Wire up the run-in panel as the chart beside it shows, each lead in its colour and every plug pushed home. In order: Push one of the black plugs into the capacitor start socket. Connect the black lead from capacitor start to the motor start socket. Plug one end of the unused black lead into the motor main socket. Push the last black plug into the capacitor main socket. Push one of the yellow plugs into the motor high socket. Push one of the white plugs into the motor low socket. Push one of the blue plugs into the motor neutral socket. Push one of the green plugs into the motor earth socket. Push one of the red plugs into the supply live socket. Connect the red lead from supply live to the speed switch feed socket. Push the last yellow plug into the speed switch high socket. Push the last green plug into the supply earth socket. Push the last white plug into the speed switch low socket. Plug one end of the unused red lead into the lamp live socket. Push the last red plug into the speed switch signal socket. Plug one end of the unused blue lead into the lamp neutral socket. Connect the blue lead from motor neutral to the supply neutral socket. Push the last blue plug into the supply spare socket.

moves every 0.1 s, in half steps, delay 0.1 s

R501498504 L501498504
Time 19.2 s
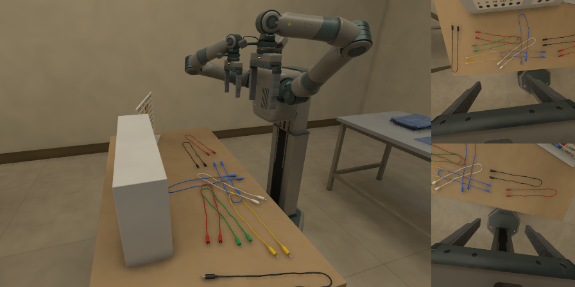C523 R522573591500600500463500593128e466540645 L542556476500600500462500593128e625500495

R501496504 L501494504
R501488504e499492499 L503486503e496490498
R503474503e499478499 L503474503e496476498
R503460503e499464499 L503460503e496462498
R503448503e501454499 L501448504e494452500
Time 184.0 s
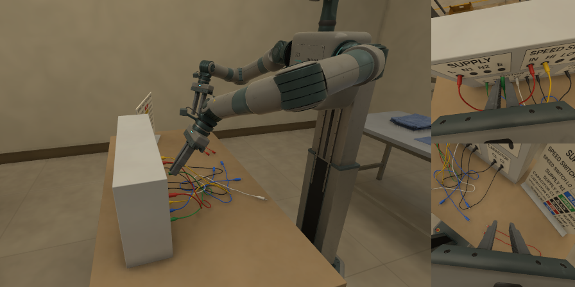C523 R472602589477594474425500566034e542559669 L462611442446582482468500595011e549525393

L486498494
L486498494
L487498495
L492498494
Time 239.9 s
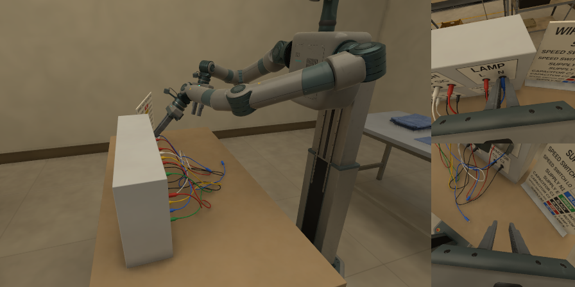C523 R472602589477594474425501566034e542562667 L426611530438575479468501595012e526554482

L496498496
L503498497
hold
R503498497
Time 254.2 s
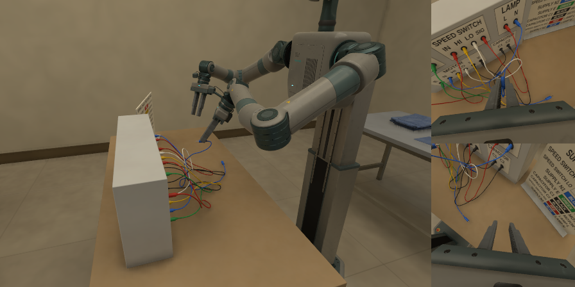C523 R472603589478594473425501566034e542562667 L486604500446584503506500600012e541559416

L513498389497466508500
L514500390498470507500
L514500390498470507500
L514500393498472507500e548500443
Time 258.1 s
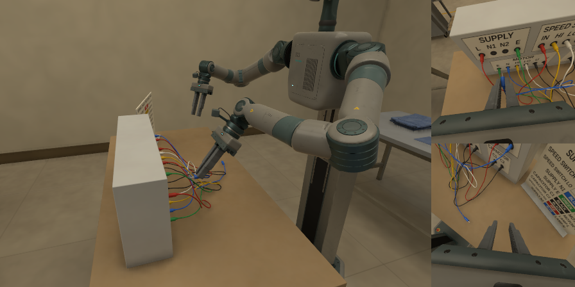C523 R472602589478594473425501566034e542562667 L486609431442579481469500595011e577554379

L439512450
L432510463
L434506471
L443502477
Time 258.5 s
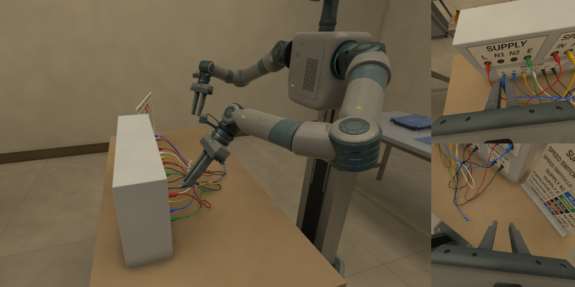C523 R472602589478594474425501566034e542562667 L476611423442579481468499595011e578553378

L464498485e477492511
hold
L496496496
hold
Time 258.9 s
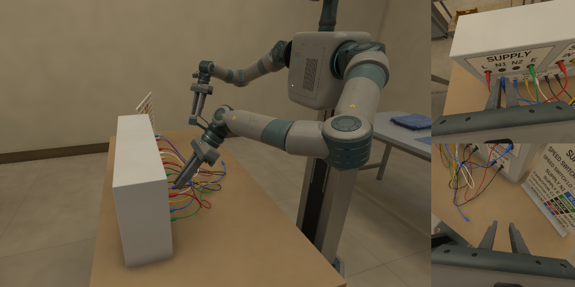C523 R472602589478594474425501566034e542562667 L469611421442579481468499595011e574552380

hold
hold
hold
L503500500
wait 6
L499498499
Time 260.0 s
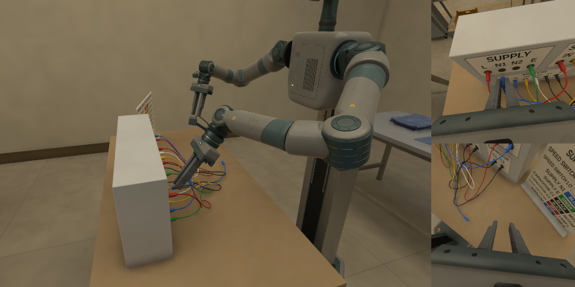C523 R472602589478594474425501566034e542562667 L469611421442579481468499595011e574552380

L493496498
L487496495
L486496494
L486498494
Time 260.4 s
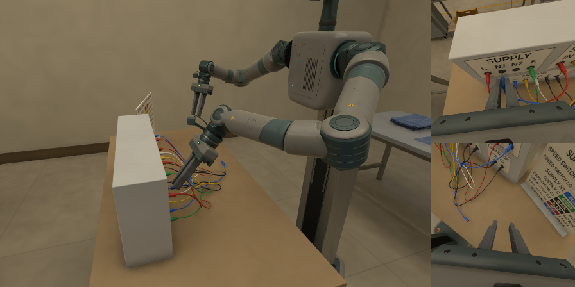C523 R472602589478594474425501566034e542562667 L468611421442579481468499595011e573552380

L487498495
L489498494
hold
hold
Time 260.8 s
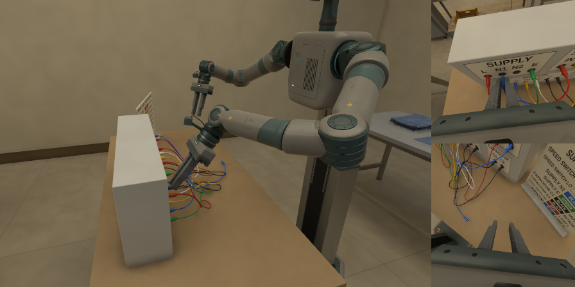C523 R472602589477594474425501566034e542562667 L466611420442579481468499595011e572552381

hold
hold
L493498496
L485500495
L479498492
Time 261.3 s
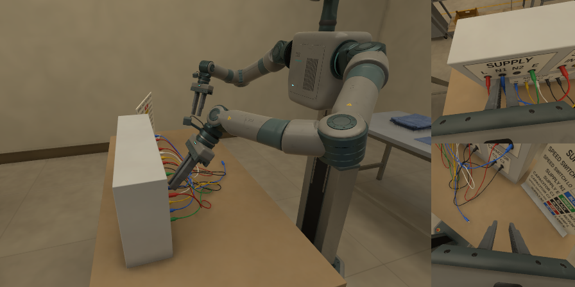C523 R472602589477594473425501566034e542562667 L466611420442579481468499595011e572552381

L475498491
L475498491
hold
L489498494
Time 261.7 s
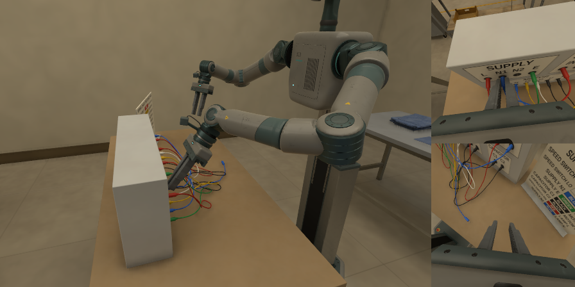C523 R473602589477594473425501566034e542562667 L464611420443580481467499595011e570552382

L497498497
L499498499
hold
hold
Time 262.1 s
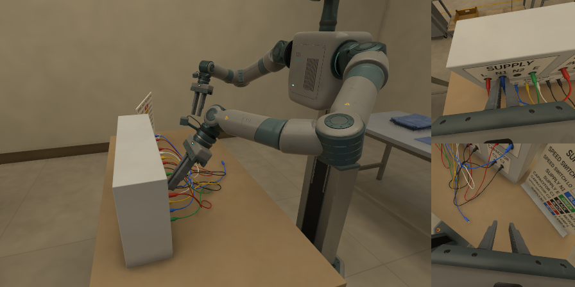C523 R472602589478594474425501566034e542562667 L464611419443580481467499595011e571552382

hold
L503498500500500500500
hold
hold
hold
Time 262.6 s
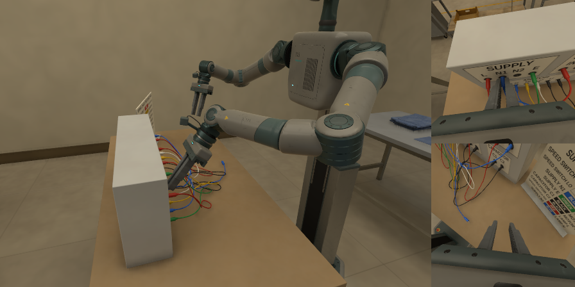C523 R472602589478594474425501566034e542562667 L464611420443580480467500594011e571552382

hold
hold
hold
hold
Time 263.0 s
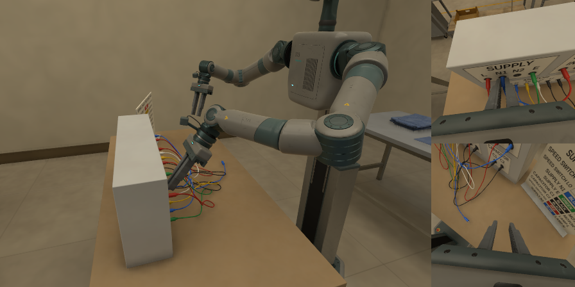C523 R472602589478594474425501566034e542562667 L464611420443580480467500594011e571552382

L503498500500500500515
hold
hold
hold
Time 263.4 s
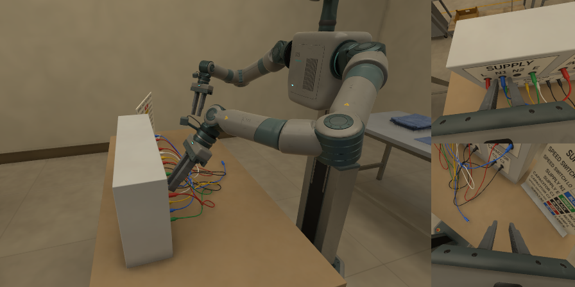C523 R472602589478594474425501566034e542562667 L464611420443580480467500594026e571552382

L507494499
L524480505500502503500
L546464514
L581458525499502501500
L609460540
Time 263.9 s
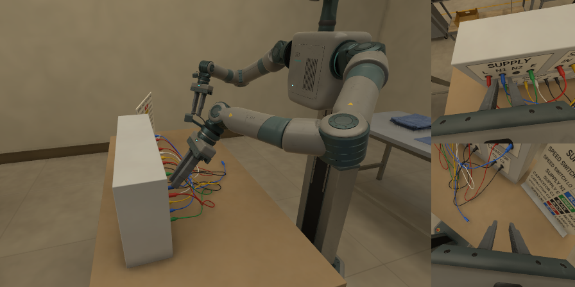C523 R472602589478594473425501566034e542562667 L468608421442579481468499595026e573551380

L622472558499508499500e540496476
L615484581500518500500e532500484
L589504603500530500500
L562522620500542497508
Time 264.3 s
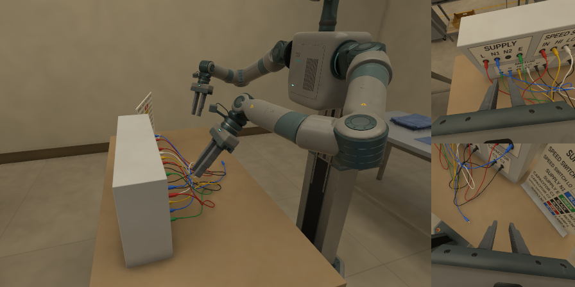C523 R472602589478594474425501566034e542562667 L486603431440579484474500596026e579551376

L539532631500548497500
L528538634500550497500e471526525
L525540634501552499500e467526532
L526540632501552499500e465524530
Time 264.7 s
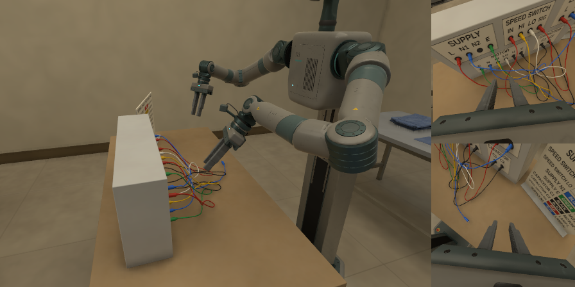C523 R472602589478594474425501566034e542562667 L492609452439579499499501600034e577555379

L526538632501552499500e464524532
L526538632501552499500
L525538631501552499500
L525538631501552499500
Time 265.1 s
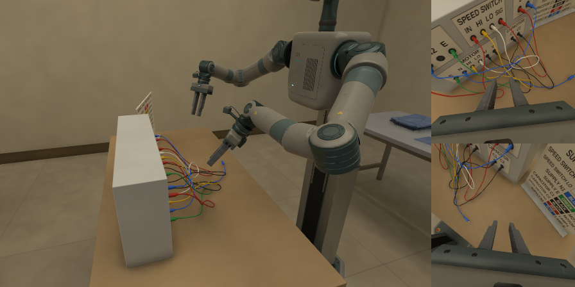C523 R472602589478594474425501566034e542562667 L496615474442580517528500596034e571559384

L528540631500552500500e449518548
L528538631500552500500
L529538629500552500500
L528538628500552497500
